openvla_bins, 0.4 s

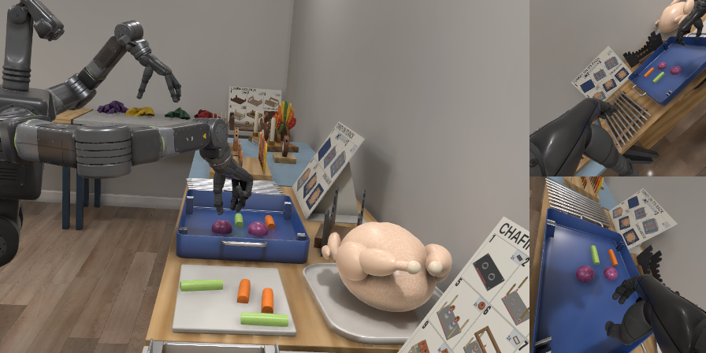R -90 77 1409, -8 97 21, 61 -12 78, 40, tips 15 19 124, 24 74 126, 6 74 125, -10 40 66, -21 39 60. L -344 -256 1829, -8 97 21, -99 -10 7, 96, tips 15 12 123, 21 -106 124, 4 -106 125, -13 -107 122, -28 -104 102. Base. Camera 1349, 8 -97 -21

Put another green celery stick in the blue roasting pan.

120 143 58 134 71 116 106 128 128 128 128 128 128 128 128 128 128 128 128 128 128 128 128 128 127 128 128 128 255 128 128 128 128 128 128 128 128 128 128 128 128 128 128 128 128 128 128
